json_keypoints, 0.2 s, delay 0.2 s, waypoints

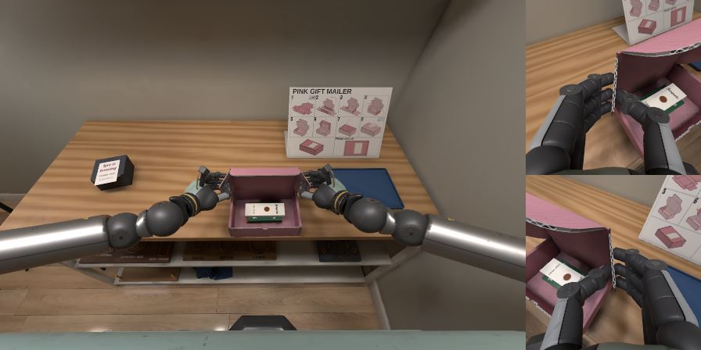R 539 -138 179, 76 42 -49, 54 -83 12, 0, tips 0 -9 144, 23 7 147, 0 7 147, -23 7 146. L 534 123 179, 77 -40 -49, -51 -85 -11, 0, tips 0 9 144, 23 -7 147, 0 -6 147, -23 -6 146. Base. Camera 128 0 725, 63 0 -78, 0 -100 0
{"right": {"points": [447.1, -188.2, 238.3, 533.3, -129.6, 178.2, 544.1, -146.3, 180.6], "thumb": [0.0, -8.6, 143.7], "index": [23.0, 6.8, 147.5], "middle": [0.0, 6.8, 146.7], "ring": [-23.0, 6.8, 145.6]}, "left": {"points": [440.9, 170.9, 238.5, 528.8, 114.8, 178.2, 538.9, 131.9, 180.4], "thumb": [0.0, 9.0, 144.1], "index": [23.0, -6.6, 147.3], "middle": [0.0, -6.4, 146.7], "ring": [-23.0, -6.3, 146.0]}, "base": [0.0, 0.0, 0.000]}

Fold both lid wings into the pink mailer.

{"right": {"points": [418.4, -146.2, 220.3, 522.9, -111.9, 171.3, 528.0, -131.1, 172.9], "thumb": [0.0, 5.1, 136.8], "index": [23.0, -4.2, 142.5], "middle": [0.0, -1.7, 143.4], "ring": [-23.0, -0.2, 143.6]}, "left": {"points": [414.5, 129.4, 221.0, 520.2, 98.2, 172.4, 524.7, 117.7, 173.8], "thumb": [0.0, -4.0, 137.3], "index": [23.0, 3.4, 143.2], "middle": [0.0, 2.0, 143.3], "ring": [-23.0, 1.7, 143.0]}, "base": [0.0, 0.8, 0.000]}
